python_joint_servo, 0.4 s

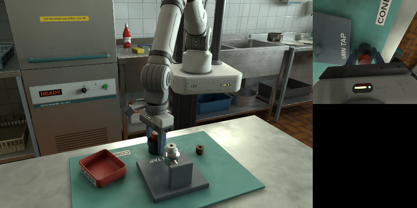R joints 29 48 96 0 37 -147, 557 -279 29, -1 0 -100, -88 -47 1, 46. Torso joints 575. Base. Camera 1156 -368 439, -90 14 -40, 15 99 1
arm.servo_j([0.511, 0.831, 1.672, -0.002, 0.646, -2.569])
arm.gripper.move(0.046)
torso.move(0.575)
base.move(0.000, 0.000, 0.000)

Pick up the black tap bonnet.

arm.servo_j([0.511, 0.820, 1.674, -0.002, 0.655, -2.569])
arm.gripper.move(0.036)
